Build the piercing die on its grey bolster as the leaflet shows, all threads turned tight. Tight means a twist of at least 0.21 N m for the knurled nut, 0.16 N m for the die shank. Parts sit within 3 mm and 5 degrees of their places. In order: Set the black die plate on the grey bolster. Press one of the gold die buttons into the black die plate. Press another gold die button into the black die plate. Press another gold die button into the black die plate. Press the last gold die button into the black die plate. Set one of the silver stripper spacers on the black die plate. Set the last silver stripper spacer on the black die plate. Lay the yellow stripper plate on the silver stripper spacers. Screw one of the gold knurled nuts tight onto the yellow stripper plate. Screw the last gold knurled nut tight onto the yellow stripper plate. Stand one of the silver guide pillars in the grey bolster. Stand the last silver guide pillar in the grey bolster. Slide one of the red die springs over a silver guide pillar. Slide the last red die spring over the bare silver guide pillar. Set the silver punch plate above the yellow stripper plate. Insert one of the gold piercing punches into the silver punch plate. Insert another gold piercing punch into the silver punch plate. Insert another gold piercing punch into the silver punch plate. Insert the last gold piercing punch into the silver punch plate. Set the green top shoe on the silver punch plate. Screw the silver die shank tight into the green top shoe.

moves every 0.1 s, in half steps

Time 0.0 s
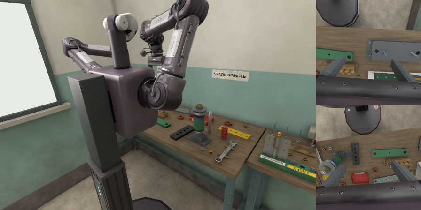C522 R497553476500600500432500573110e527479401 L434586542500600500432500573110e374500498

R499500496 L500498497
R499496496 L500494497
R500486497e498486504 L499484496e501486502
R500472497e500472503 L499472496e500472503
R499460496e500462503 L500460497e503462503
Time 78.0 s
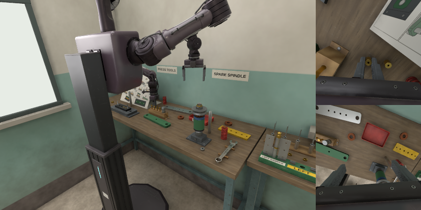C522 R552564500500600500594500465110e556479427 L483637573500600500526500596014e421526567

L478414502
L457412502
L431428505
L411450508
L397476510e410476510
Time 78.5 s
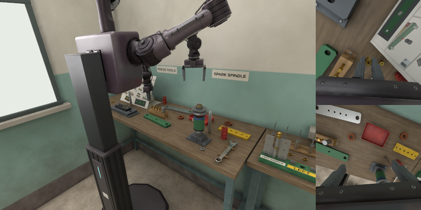C522 R552564499500600500594500465110e556479427 L473618574500600500526500596014e403514572

L394492510
L394498510
L394500510
L393500508500498500500
L393500508
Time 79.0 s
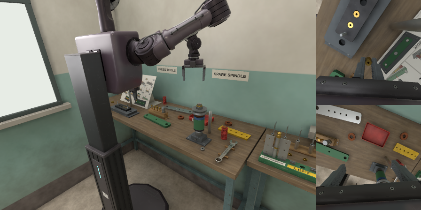C522 R552564500500600500594500465110e556478427 L441616577501600500526500597014e375511570

L394500507
L395502508
L398510509
L408518508
L440532505
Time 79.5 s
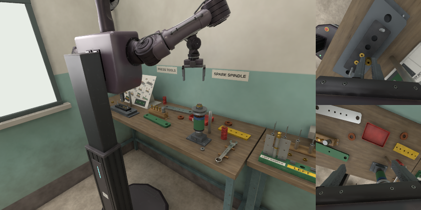C522 R551564500500600500594500465110e556478427 L413619579501600500525500597014e352512558

L473542502
L494528499
hold
hold
hold
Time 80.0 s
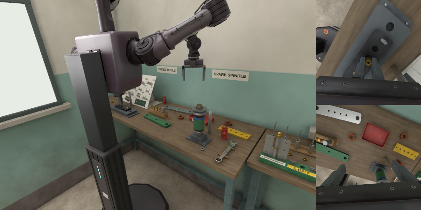C522 R552564500500600500594500465110e556478427 L410625580500600500525500597014e352514558

hold
hold
hold
L503498497
hold
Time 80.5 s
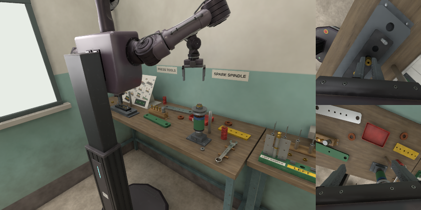C522 R551564500500600500594500465110e556478427 L410624580500600500525500597014e352514558

hold
hold
L501504494495500488500
L502510496492500478500
L500512497496500483500
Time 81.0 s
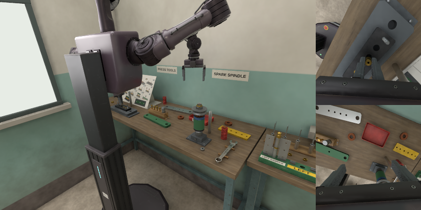C522 R552564500500600500594500465110e556478427 L411626579508600497525501597014e349514555

L499510498499500493500
L500510497
L502508499
L497504500
L494504499
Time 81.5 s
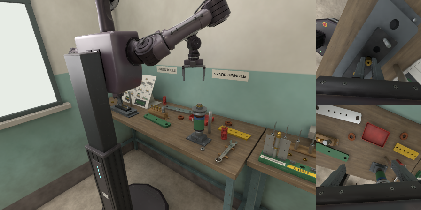C522 R552564500500600500594500465110e556478427 L410628579512599496526501597014e348514555

L494504499502500506500
L494506499503500513500
L500506497504500515500
L500506497506500516500
hold
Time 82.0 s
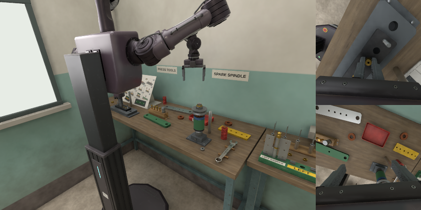C522 R551564500500600500594500465110e556478427 L410629580501600499526500597014e353515559

hold
hold
L499498498500500500500
hold
hold
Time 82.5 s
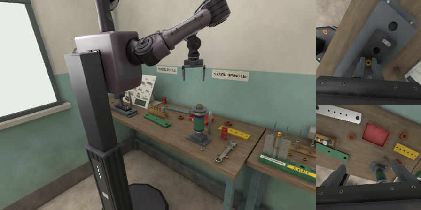C522 R551564500500600500594500465110e556478427 L410629580500600500526500597014e354515559

hold
L499498498500500500510
L499498498500500500507
hold
hold
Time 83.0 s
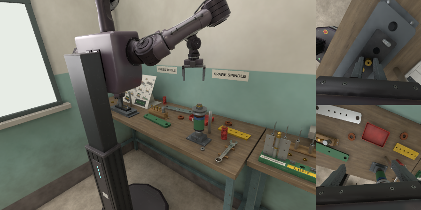C522 R551564500500600500594500465110e556478427 L410629580500600500526500597021e354515559

hold
L500494497
L500490497
L500484497
L500482497500500500485
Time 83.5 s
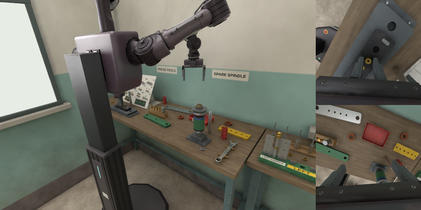C522 R551564500500600500594500465110e556478427 L410627580500600500526500597021e353515558

L500486497
L500492497
hold
L499500498
L499502498
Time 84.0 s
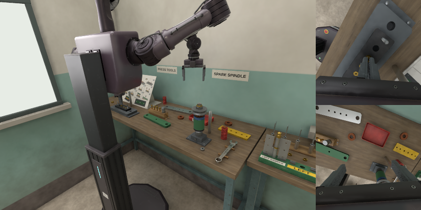C522 R551564500500600500594500465110e556478427 L410626580500600500526500597003e352514558

L499502498
L497506497
L499512496
L500516497
L500520497
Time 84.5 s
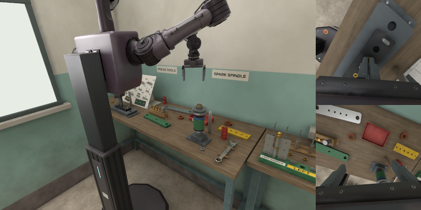C522 R551564499500600500594500465110e556478427 L410627579500600500526500597003e353515558

L499524498
L499526498
L497524497
L497524497
L496528495
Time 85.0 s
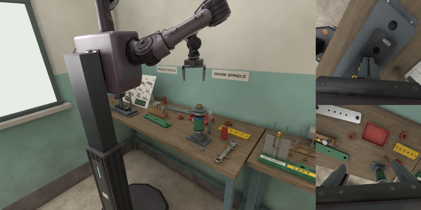C522 R551564499500600500594500465110e556478428 L410629580500600500526500597003e354515559

L496532495
L496534495
hold
hold
L496504495
L501472494
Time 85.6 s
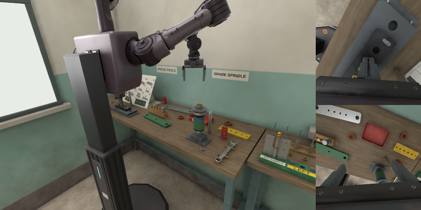C522 R552564499500600500594500465110e556479428 L410629579500600499526501597003e354516559

L522440489501510502500
L546428480501522502530
L567450471501530502500e547482532
L580476471501534502500
L585490474498536501500
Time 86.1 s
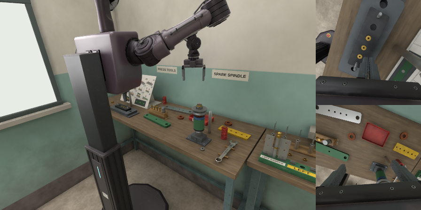C522 R551563499500600500594500465110e556479427 L424617575499600501545500589003e361512564

L585494474498536501500
L582492474498536501500
L580490471498536501500
L580490471500536500500
L581490472501536502500e595494515
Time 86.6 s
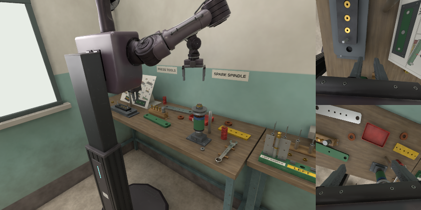C522 R551564500500600500594500465110e556479427 L447615568497600500573502568032e383512571

L581490472500536503500e599492510
L582492474498536501500e593496503
L582492474498536501500
L581490472498536501500
L579490474498536501500
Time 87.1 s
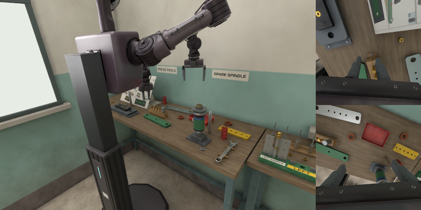C522 R552564500500600500594500465110e556479427 L470613561495600500592505539033e408511572

L579492474497536500500
L579490474499536498500
L579490474500536500500
L578490475498536501500e585494461
L573492476498536501500e581492460
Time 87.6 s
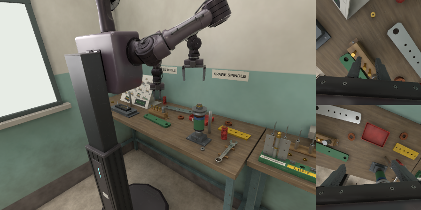C522 R552564500500600500594500465110e556478427 L493611555494600500600506505033e431510565

L569494480498536501500e575496456
L560496485498536501500
L551496489497534500500
L542498494497534500500
L534500500498536501500
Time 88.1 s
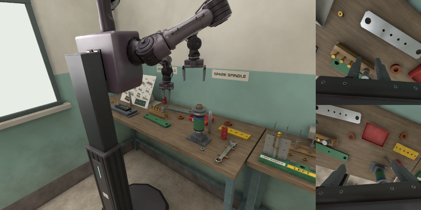C522 R552564499500600500594500465110e556478427 L510610551492600500596507472033e447509554

L528500503498536501500
L521502506498536501500
L512504511497536503500
L501506517496536501500
L494508521496536501500
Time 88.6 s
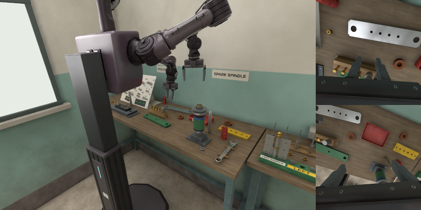C522 R552564499500600500594500465110e556478427 L515611554490600500580508440033e454510547

L486510527497536503500
L479512531497536503500e500514500
L468514534496536501500
L461514537496536501500
L456514544497534503500e482514520
